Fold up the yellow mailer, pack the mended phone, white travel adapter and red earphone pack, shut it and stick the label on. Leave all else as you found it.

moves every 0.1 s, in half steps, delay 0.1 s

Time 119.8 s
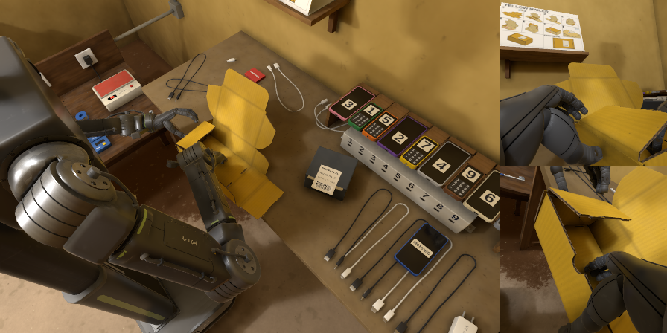C556 R452697375495599487521514597081t512494603i518589604m502592604r490590602l477588586e477648288 L435683410582550471443559443048t511491604i518431606m503430605r489430602l477429592e321652390

Rm507493506 L505512512457474511500t506495500
Rt500497500 L507514511454476511500
Rt500496501 L507514511454476511500
Rm507493504 L507514511454476511500t507495500
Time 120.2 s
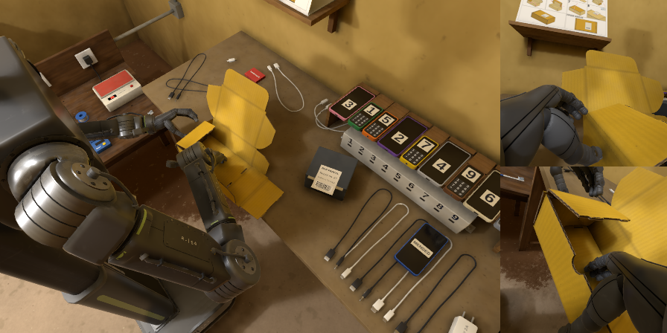C556 R452697375495599488521513597081t512491603i518589604m502591606r490590602l477588586e477648288 L435685412582549471450538422048t510491604i518431606m503430605r489430602l477429592e320652386

Rm508493503 L511514509454486511500
Rt501500500m508492503 L515514510455500510500t508495501
L522516511455512510500
L524518512457520508500t510495501
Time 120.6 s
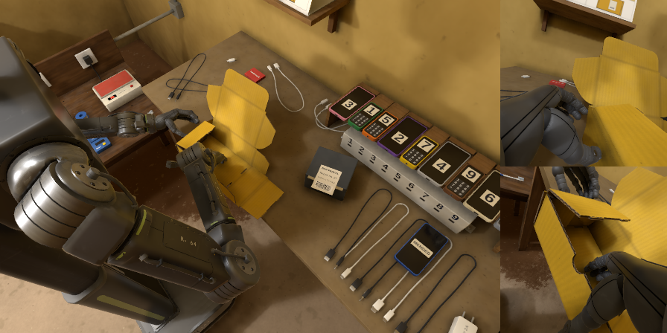C556 R452697375495599488521513597081t513489603i518589604m502591605r490590602l477588586e477648288 L435687413580546462451516415048t510491604i518431606m503430605r489430602l477429592e320650395

Rm509491503 L522516511462520508500t510495500
L518512507t511494500
hold
Rm509491504 Lt510493500
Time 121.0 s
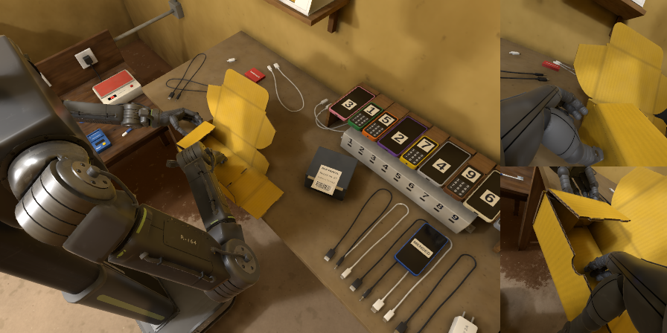C556 R452697376495599487522513597081t513489603i518589604m503590605r490590602l477588586e477648288 L437689415575541448442501418050t512493605i518431606m503430605r489430602l477429592e322645410

hold
Lt510492500
Rt499502500
Rt499503500
Rm509490504
Rt499503501 L512500502t510498500i500495500m500495500r500495500l500496500
Rt499503501 L519500511t510501500i500493500m500493500r500493500l500494499
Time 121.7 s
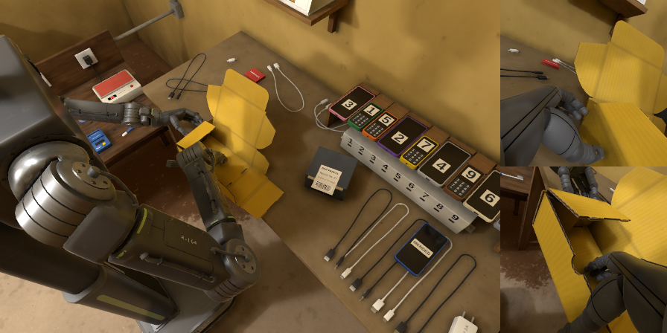C556 R452697375495599487522514597081t513491603i518589604m503591605r490590602l477588586e477648288 L437689415575541447442501418048t513491605i518431606m503430605r489430602l477429592e323645411

Rt500504501 L526500519t510502500
Rm509489505 L532500527t510501500l500497499
L535500530t510499500l500499500
Rt499500500 L541502532500502500500t508496500i500499500l500499500
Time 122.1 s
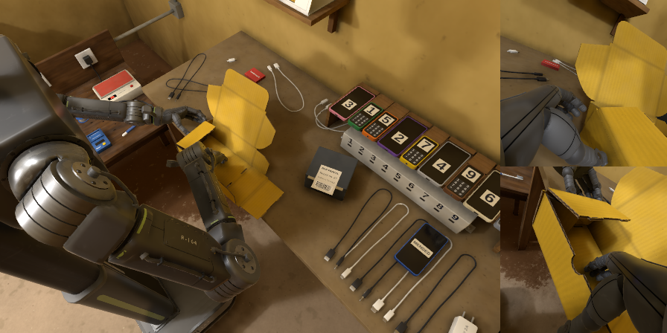C556 R452697375495599487522514597081t513494604i518589604m503591605r490590602l477588586e477648288 L439689417575541447442501419063t514499604i518424606m503423605r489424602l477422591e325645413

L544502529500510500500
L541502519500522500500t506493501
L535504508500534500500t505492501
L530504502499540502500t505490501
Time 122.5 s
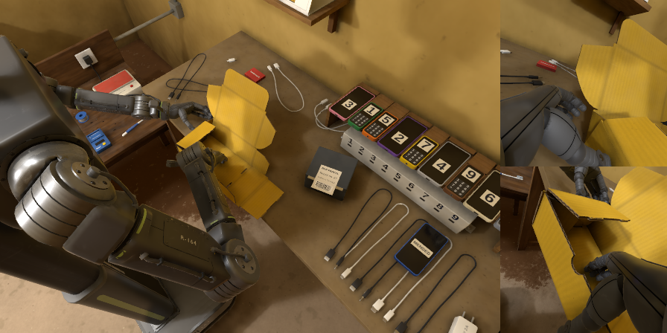C556 R452697375495599487522513597081t513494604i518589604m503590605r490590602l477588586e477648288 L443689421572540443437501422067t516503604i518423606m503423605r489424602l477422591e331643422

L523504498500540503500t504487501
L514504493500536503500t503486501
Rm509489504 L503502487502528501500t503485501
L493502481t502485501
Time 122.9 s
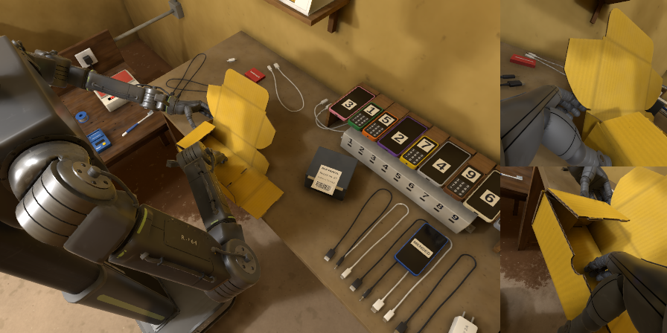C556 R452697376495599488522513597081t513493604i518589604m503590605r490590602l477588586e477648288 L446689420557540428422500438067t516503604i518423606m503423605r489424602l477422591e340635435

L485500474t501487500
L480500471t500489500
L481500466t500493500
Rt500501500 L484502463500496500500t500499500i500502500
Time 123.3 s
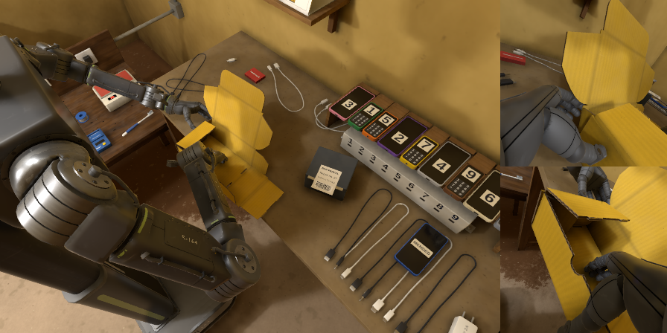C556 R452697376495599487522513597081t513493603i518589604m503590605r490590602l477588586e477648288 L443689418552541425417500444055t515490604i518422605m503423605r489424602l477422591e341632437

L491502464500492500500t500504501i500503500
L496502471t502508501
Rm509490503 Lt503511501i500504500
Lt505513501i500505500
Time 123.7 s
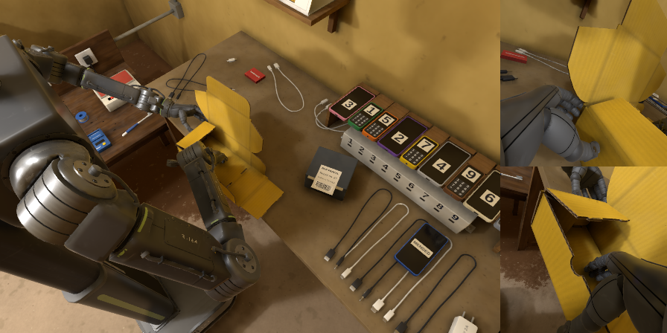C556 R452697376495599487522513597081t514493603i518589604m503589605r490590602l477588586e477648288 L441689415553541426419500442051t510485604i518421605m503423605r489424602l477422591e337633435

Rm509491503 Lt506513500
Lt508511500i500506501m500501500
Rt499501500 Lt509508500
Rm508491504 Lt509505500i500506501
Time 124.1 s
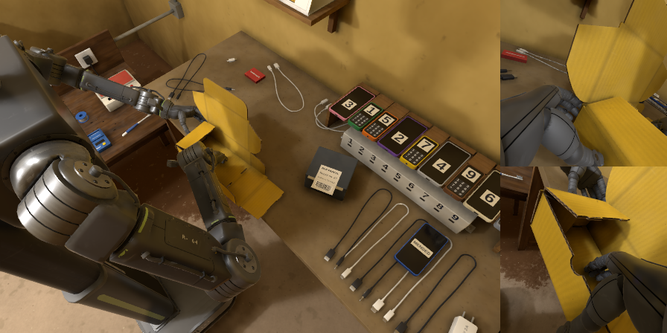C556 R452697376495599487522513597081t514493603i518589604m504589604r490590602l477588586e477648288 L441689414554541426419500441064t509498604i518421605m503423605r489424602l477422591e336634434

Rt498501500 Li500507501
Lt505497501i500506501m500502500r500502500l500502501
Lt503485501i500509501m500504500r500505500l500505501
Rm508491505 Lt502474500i500514500m500506500
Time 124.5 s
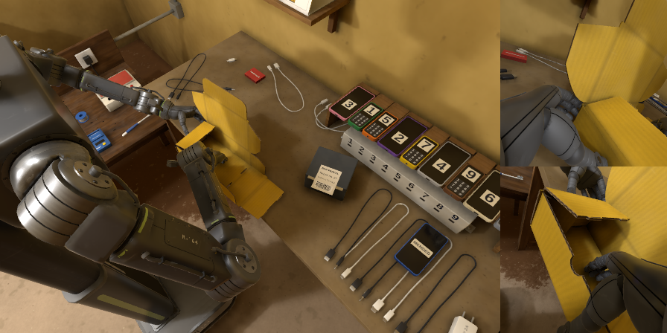C556 R452697376495599487522514597081t514493603i518589604m504589604r490590602l477588586e477648288 L441689414554541427419501441068t511503604i518422605m503423605r489424602l477422591e336634434

Rm508492505 Lt503469499i499517500m500507500
Li500515500
Lt505478499i500514500r500502500l500502500
Rm507492504 Lt506486499i500510500m500504499
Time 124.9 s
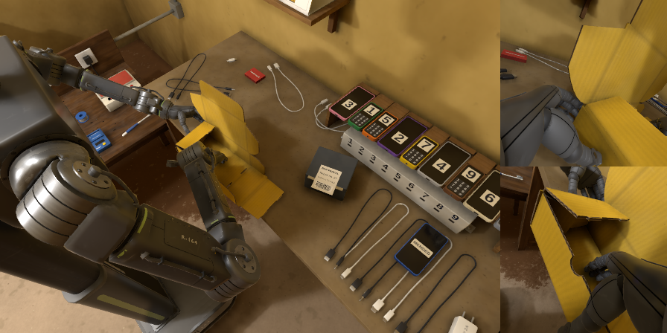C556 R452697376495599487522513597081t513493603i518589604m504589605r490590602l477588586e477648288 L440689413553541426419500442056t507493605i518425606m503426606r489428602l477427592e336633435

Lt506492500i499506500m500502500
Lt506496500i499504500m500501500
Lt506498501i500502500m501500500
Lt506500501
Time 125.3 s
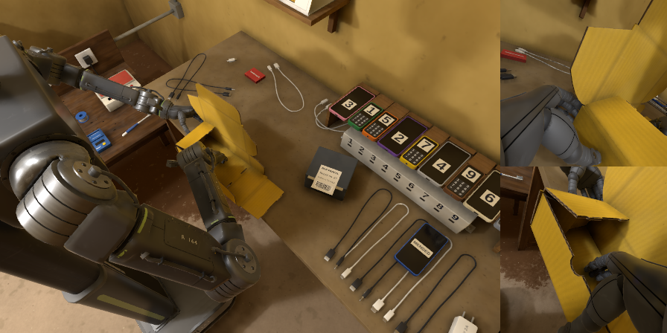C556 R452697376495599487522513597081t513493603i518589604m504589605r490590602l477588586e477648288 L441689414553541426419500442056t507494605i518426606m504426605r489430602l477429592e336633435

Rm507493504 Lt506501501i500501500m500499500
Lt506502500
Lm499500500l500501500
hold
Li500502500m500501500l500502500
L505502491
Rt500501500
Rm507494504
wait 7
Rm507495503
hold
hold
Rm507495504
hold
hold
hold
hold
hold
hold
Rt499500500
hold
hold
hold
hold
Rm506496505
hold
hold
hold
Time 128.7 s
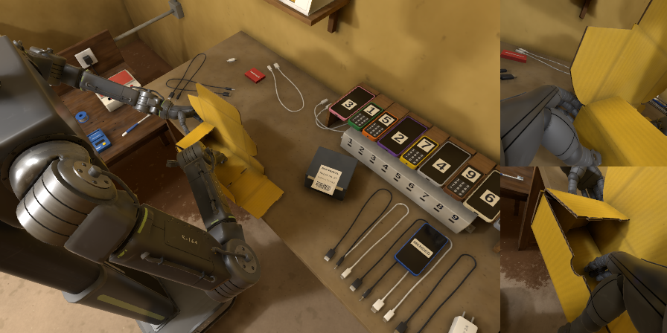C556 R452697376495599488522513597081t513493603i518589604m503589606r490590602l477588586e477648288 L441689413554541426419501441056t507495604i518426606m503426605r489430602l477431592e336633434

hold
hold
Rm507497503
hold
hold
hold
hold
Rm507497502
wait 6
Rm508497504
L504502493498492499500
R495532491t500500501 L499500492498480499500
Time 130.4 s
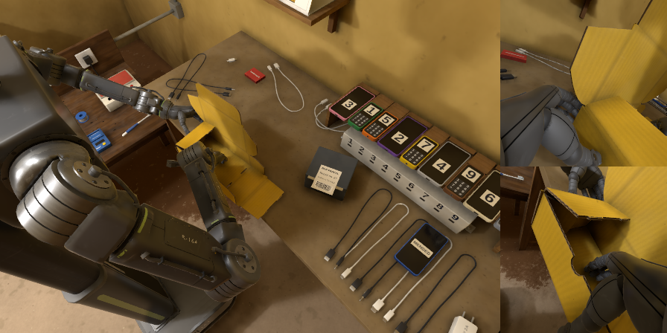C556 R452697376495599487522514597081t513493603i518589604m503590604r490590602l477588586e477648288 L441689413554541426419500441056t507495604i518426606m503426605r489430602l477431592e336633434

L496500492498468499500
Rt500501500 L492500491500460500500
L491500492500456500500t507502501
Rt500502500m508497504 L489502491500454500500
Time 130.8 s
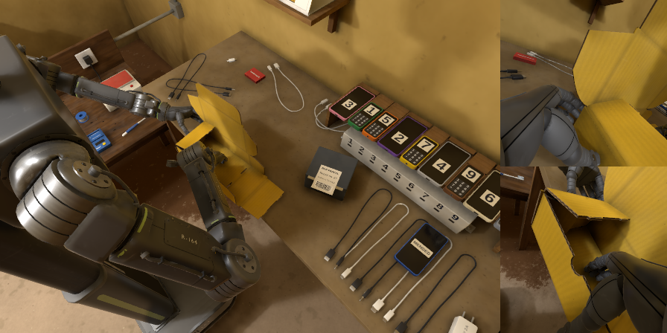C556 R452697375495599487522514597081t513492603i518589604m503590605r490590602l477588586e477648288 L439688414564541435428501430055t505494604i518426606m503426605r489430602l477431592e328639424

L491502492500460500500
hold
L502504494498482499500i500497500m500497500r500493500l500493500
Lt510508501i500496500l500491499
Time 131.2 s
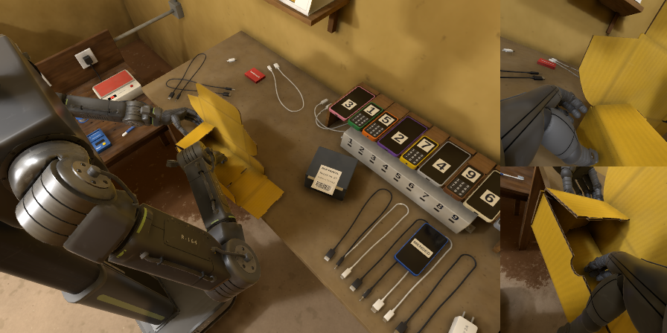C556 R452697375495599487522514597081t513493603i518589604m503590605r490590602l477588586e477648288 L438688414574541446441501419052t504491604i518428606m503426605r489430602l477431592e323645412

Lt511509501
Lt513510500
Rt499501500 Lt514511500
Lt515512500
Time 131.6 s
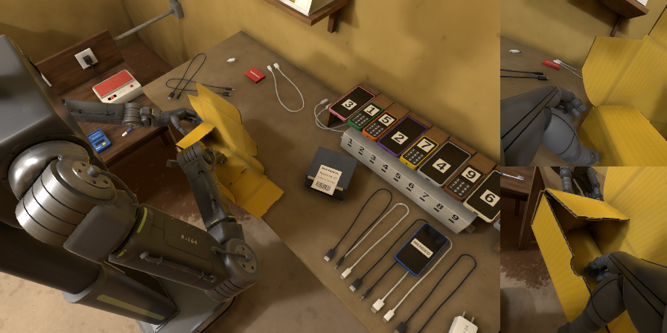C556 R452697375495599487522514597081t513493603i518589604m503590605r490590602l477588586e477648288 L437689415575541449444501417056t505492604i518424606m503424605r489423602l477422591e323646409

Lt517512499
L506498490503496500500t510501500i500503500m500504500r500505500l500504501
L501494483515488497500t507500500i500504500m500505500r500506500l500505501
L495490481528480495500t506498501m500505500l500505501
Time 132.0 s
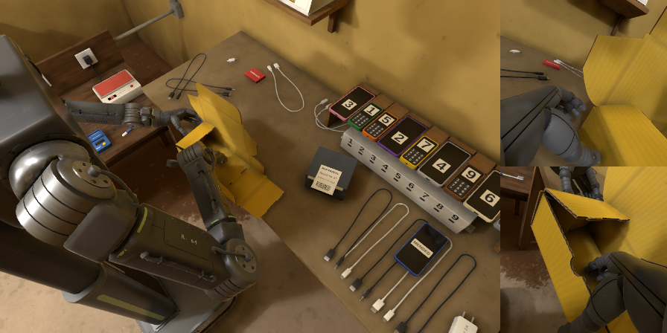C556 R452697376495599487522514597081t513493603i518589604m503589605r490590602l477588586e477648288 L437689415576541449444501417056t507493604i518424606m503424605r489424602l477423591e323646409

L491488479536472494500t507499501i500504500m500504500r500503500l499501499
L493490481540476492500t508496501i500502500m500502500l499499499
L500490482542488491500t508503501i500502500l500501499
R494534492 L506490484543502489500t510506501l499497499
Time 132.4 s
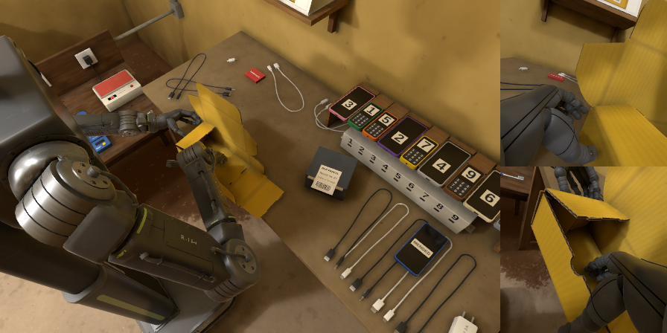C556 R452697375495599487522514597081t513494603i518589604m503590605r490590602l477588586e477648288 L436687413581546464452517414044t505486603i518429606m503430606r489430602l478431593e320651391

L509490486544512488500t512508501i500501500
L509490486544518488500t514509502
L509490486544520488500t515510502
L509488486544522488500t517510501
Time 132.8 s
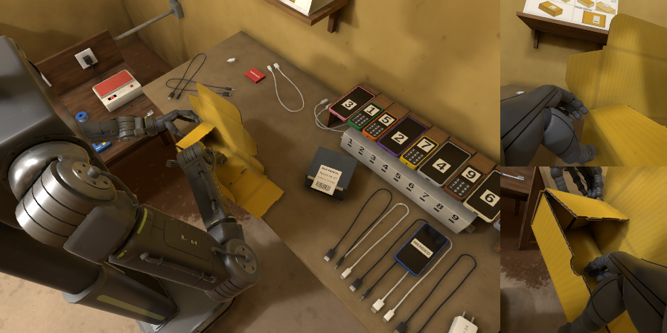C556 R452697375495599487522514597081t513494603i518589604m504590606r490590602l477588586e477648288 L435685411583549473451540422043t505486603i518430606m503430606r489430602l478431593e321652385

L507490485542526488500t519511501
L507492485539530488500t520510500l499497499
Rm507497502 L507492485535534490500t521509500
L507494485532536490500t521508499
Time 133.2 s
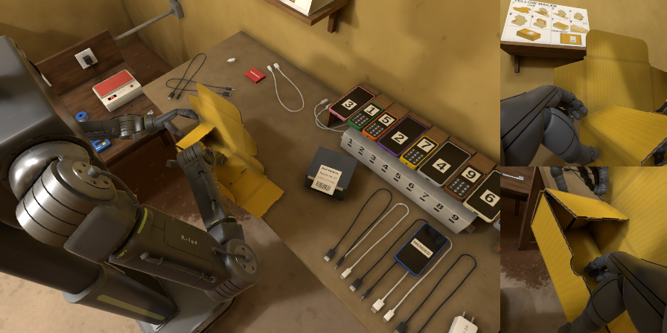C556 R452697375495599487522514597081t513494603i518589604m504590606r490590602l477588586e477648288 L436684410582550474445559441047t506490604i518430606m503430606r489430602l478431593e321652389

L507494485532538490500t521506499
L507494485530538489500t520504499
L506494484530540489500t519501500
L506494484530540489500t517499500
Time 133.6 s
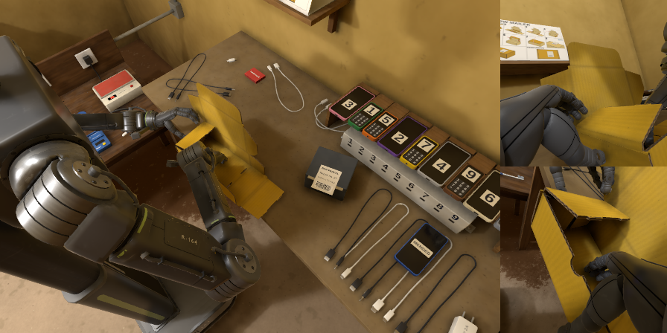C556 R452697375495599487522514597081t513493603i518589604m504590604r490590602l477588586e477648288 L436682409579552467439571465054t513497604i518430606m503430606r489430602l477431593e322650399

L506496484529540490500t515496500
Rm507497504 L504496485530538492500t512493499
L503496484530538492500t511492499
L502496486530538492500t510491499
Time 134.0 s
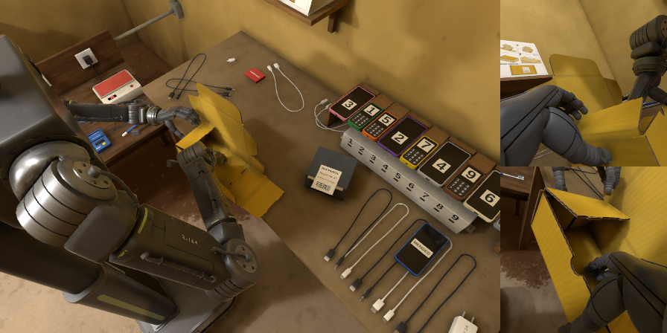C556 R452697375495599487522514597081t513493603i518589604m504590604r490590602l477588586e477648288 L436681406573555459438578495056t520499604i518430606m503430606r489430602l477431593e326647411

L502498486532538493500t506489500
L504500485531534500500t504489500
Rt500500501 L507500485531528513500t501488500
L510502488532522524500t500488500l500498499
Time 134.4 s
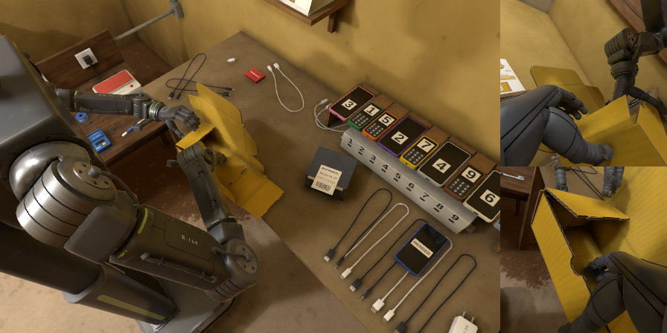C556 R452697375495599487521514597081t513493603i518589604m504590605r490590602l477588586e477648288 L436681404566561456441578520053t522496604i518430606m503430606r489430602l477430593e329644419

Rt500501500 L512502489533516533500t499488500
L513504490533514535500t500488500l499497499
Rm506496504 L515504492533512538500t499488500l499497499
L515506492533510538500t498487500
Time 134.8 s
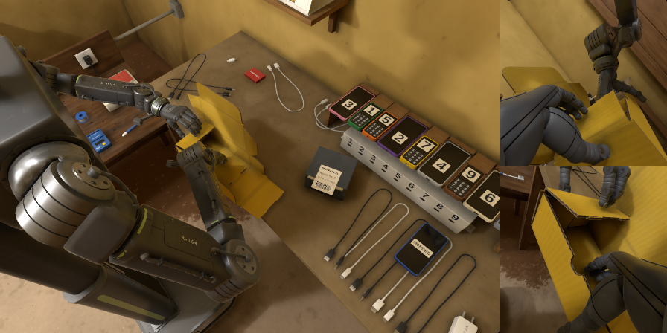C556 R452697375495599487522514597081t513493603i518589604m504590605r490590602l477588586e477648288 L436682402552576461434565537052t520494604i518430606m503430606r489430602l478431593e332637429

L512506492534510537500t495491500i500502500m500501500r500503500
L512506492533510535500t494490500i500504500m500502500r500506500l499503498
L512508492533512535500
L512510495533512535500t496491500
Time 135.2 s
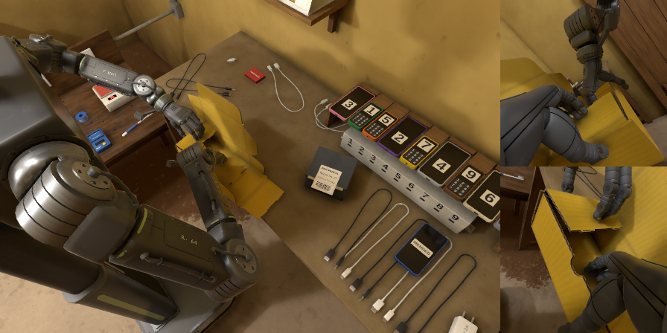C556 R452697375495599487521514597081t513493603i518589604m503590605r490590602l477588586e477648288 L437684401533591473425542551050t518493605i518432606m503431605r489433602l477431593e341626442

L514512496534512537500
Rm507496504 L513514497534510537500
L511518496531508534500t497493500i500499500
L510524498524508528500t496495500i500498500
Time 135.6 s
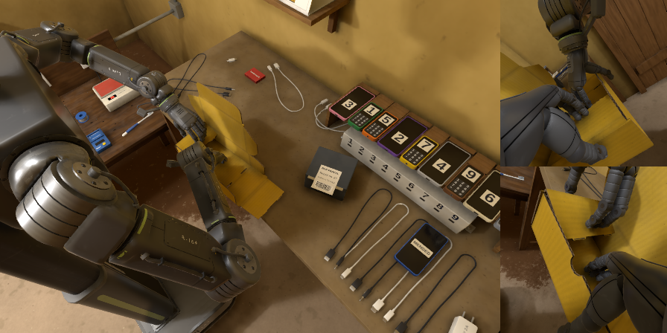C556 R452697375495599487521514597081t513493603i518589604m503590605r490590602l477588586e477648288 L437685400513598488423518562048t516493605i518434606m503432605r489436602l477434591e351622446

L506532500t497496500m500499500
L503532500t498497500i500498500
Rm506495503 L502524501t499495500i500499500
Lt500491500i500502500m500501500
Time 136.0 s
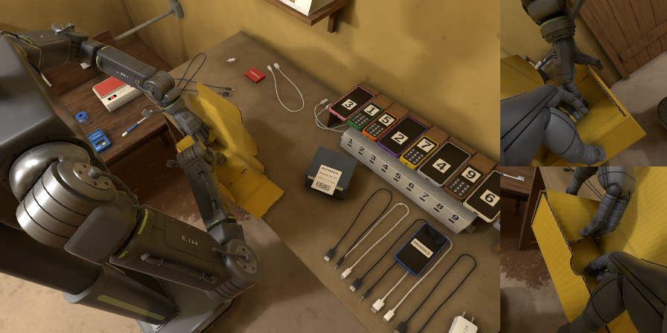C556 R452697375495599487521514597081t513493603i518589604m503590605r490590602l477588586e477648288 L438689400501600498424502565050t514494605i518432606m503431605r489436602l477434591e357624446

L500508503t500486499i500504500m500503500r500501500
Lt500485498i500505499m500503499
Lt500488499i500503499
Lt500492500i499500500m500500499
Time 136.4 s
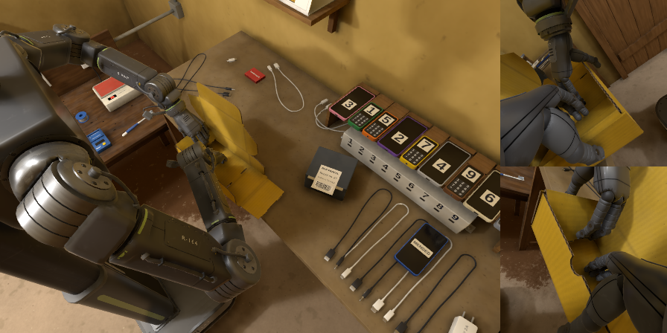C556 R452697375495599487521514597081t513493603i518589604m503590605r490590602l477588586e477648288 L437690400501600498425502566046t513492605i518434605m503432605r489436602l477434591e357625446

Lt500494500i500498500m500499500
Lt500496500
L503504500t501492500i500501500
R494530492 L505506497t501480498i500507500m500503500
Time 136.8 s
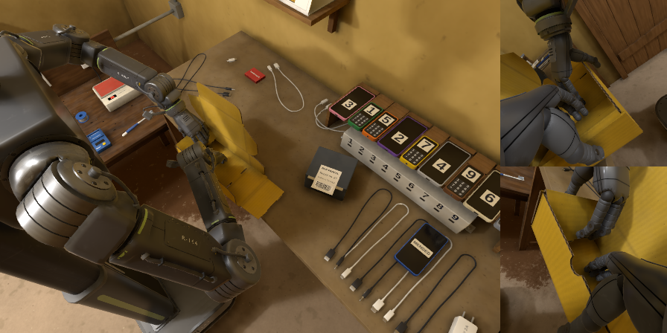C556 R452697375495599487521514597081t513493603i518589604m503590605r490590602l477588586e477648288 L437690400501600498425502566047t513492605i518433605m503432605r489436602l477434591e357625446

R494528492 L508510494499500502500t502473495i500510499m500505499r500501500
L507514495494500500500t502470494i500512498m500508499r500503500
Rm506494503 L504516498490500502500t502468492i500511498m500507499l500504500
R495528493485498508500 L501518498486500501500t502468492i500509498r500503500
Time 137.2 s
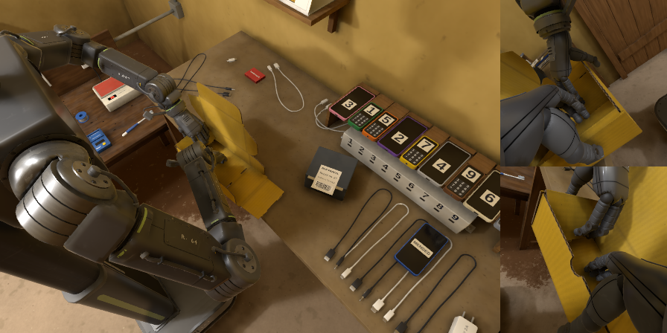C556 R452697375495599486521514597081t513493603i518589604m503590605r490590602l477588586e477648288 L437691400500600497424502565038t513490604i518442604m503439604r489438602l477434591e357625446

L500520500482500500500t503468492r500503500
L502520501480502499500t503469492m500502500r501503499
Rm507494503 L500518503481502497500t503469491i499505498r500502500
L500518503481502497500t503469491i499505499r500499500
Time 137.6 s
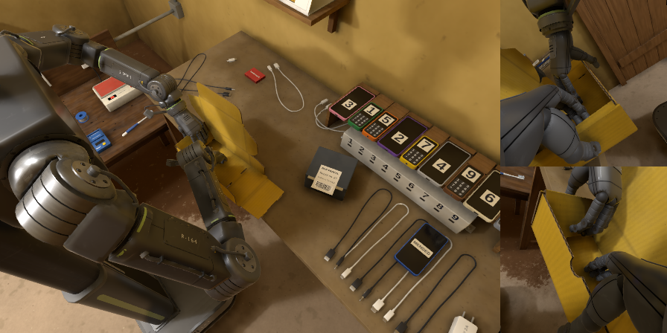C556 R452697375494599486522515596081t513493603i518589604m503590605r490590602l477588586e477648289 L436693401499599489425506565028t512485604i518446604m503442603r490442601l477438591e357625446

Rm507494504 L500518503481500497500t503470490i500506498r500499500
L498518506480502496500t503470490m500501499
Rm508494504 L496518507480502496500i500506498r500501500
Rt499500500 L494518508480502496500t503474491r500502500
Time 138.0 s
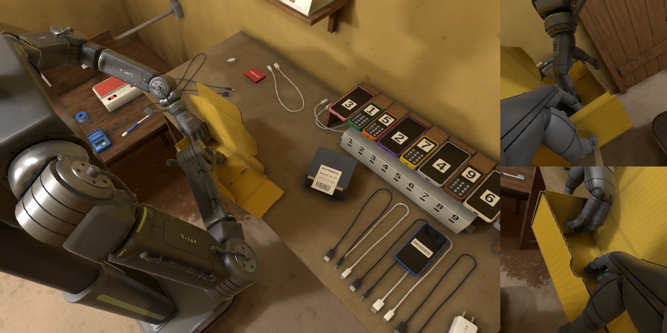C556 R452697375495599486522515596081t513493603i518589604m503590605r490590602l477588586e477648289 L435694402500598479425514565017t513476602i517448603m503444603r490441601l477438591e354626445

L494520508483500496500r500501500
L496518505488500495500t502480493r500499500
L499516502t502483494r500497501
Rm507493503 L501514498500500500500r500498500
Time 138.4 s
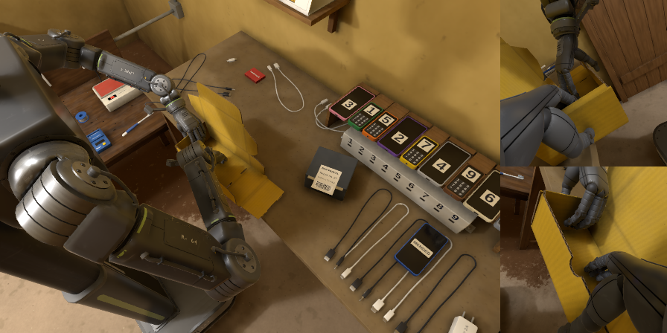C556 R452697375495599486522515596081t513493603i518589604m503590605r490590602l477588586e477648289 L433695404502596472426520564011t514468600i517445603m503443603r490442601l477438591e352627444

L503514497502500504500r500501500
L504518495506500508500t502479491i500516495m500509499r500504499l500503500
L504524495508500512500l500508500
L504528495510500513500r500504499
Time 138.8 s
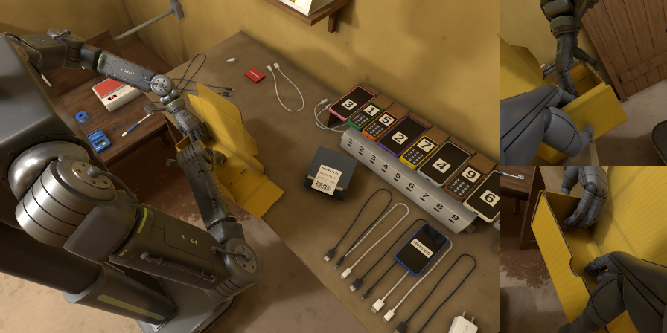C556 R452697375495599486522515596081t513493603i518589604m503590605r490590602l477588586e477648289 L433696404500596474425517564007t514466599i518447603m503446603r490443601l477441591e353626444

L504530495509500511500t502481492i499513496l500502500e524500502
L504528495506500508500r500502500l500501500
Lr500502500l500501500
hold
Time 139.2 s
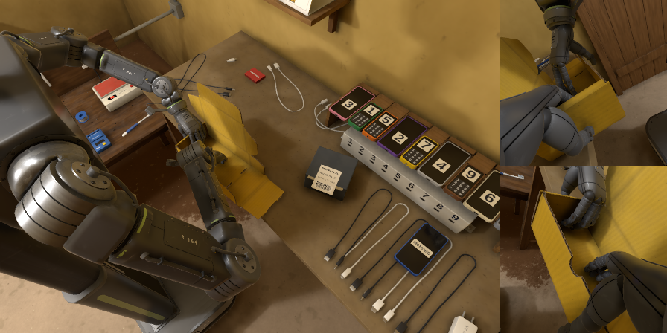C556 R452697375495599486522515596081t513493603i518589604m503590605r490590602l477588586e477647289 L433697404496597478425512565004t515466600i518450603m503449603r490446601l477444591e355626445

Lr500502500
Ll500501500
Rm507492502 Lt502480490r500502500
hold
Rm507492503 L504514495497500503500t501489495i499505498m500502499r500501500
L507508495489502507500t500499500i500501500m500501500r500499500
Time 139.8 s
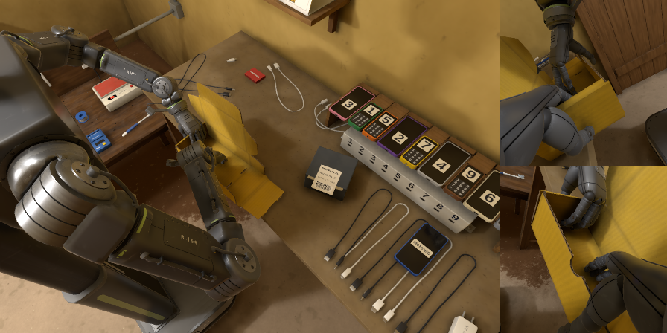C556 R452697375494599486522515596081t513493603i518589604m503591604r490590602l477588586e477647289 L433698404495597478425511565004t515466600i518451603m503449603r490448601l477446591e355625445

Rm507491504 L508502494485502508500t500501500i500499500m500499500l500499500
L509498492t500501500i500498500m500498500r500497500l500497500
L509496492t500500499i500498500m500497500r500497500l500496500
L509498492t500499499i500497500m500497500r500496500l500496500
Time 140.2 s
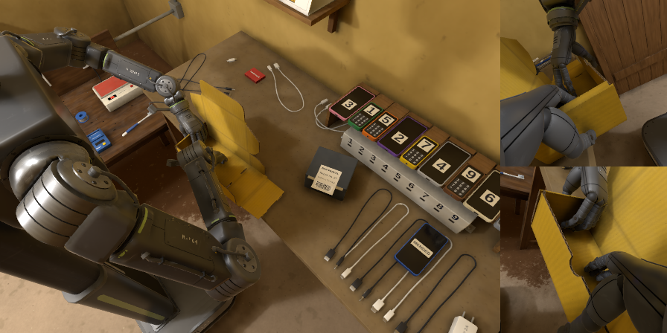C556 R452697375494599486522515596081t514493603i518589604m504591604r490590602l477588586e477648289 L434697403492596473425512565012t514473601i518448603m503448603r490447601l477444591e357626445

Rm506491504 L509502492t501498499i501497500m500496500r500497500l500497500
L509508492t501496499
Rm506490504 L508516494t501494498i500498500r500499500
L507522495t501491498i500499500
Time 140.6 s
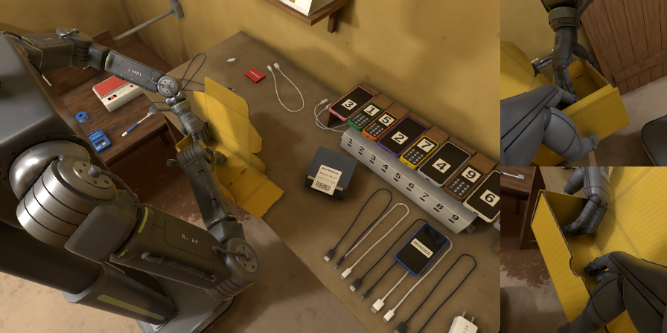C556 R452697375494599486522515596081t514493603i518589604m504590604r490590602l477588586e477647289 L435697402491596472425512565021t514478602i519445603m503443603r490443601l477440591e358627445

L505524497t501490498i500501500m500501500
Rm506490504 Lt501488497
Lt500486497
Rm506489504 Lt500485496
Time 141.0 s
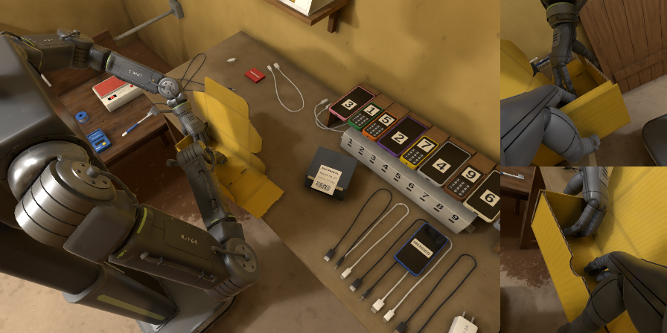C556 R452697375494599486522515596081t513493603i518589604m504591605r490590602l476588586e477647289 L435698402492596473425512565022t515479602i519445603m503444603r490443601l476440591e359627444

Rm506489505 Lt500483496
Rt498501500 Lt500482495
Lt499481495i499501500
Lt499480494
Rt499500500 Lt499479493
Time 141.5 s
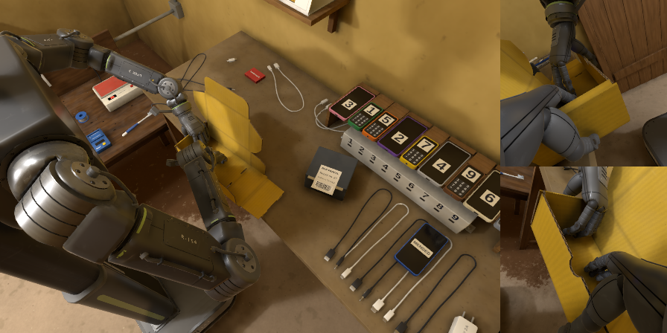C556 R452697375495599486522515596081t513494603i518589604m504590606r490590602l477588586e477647289 L435698402492596474425512565021t516478602i518445603m503444603r490443601l476440591e359627444

Rm506489503 Lt498488498i499495502m500497502r500499501l501501500
L501508496498498499500t497500502i500495502m500501503r500503501l501505500
L497496497505498494500t497502502
Rm505489503 L494494500506498492500t498502501m500504500r500504500l500505500
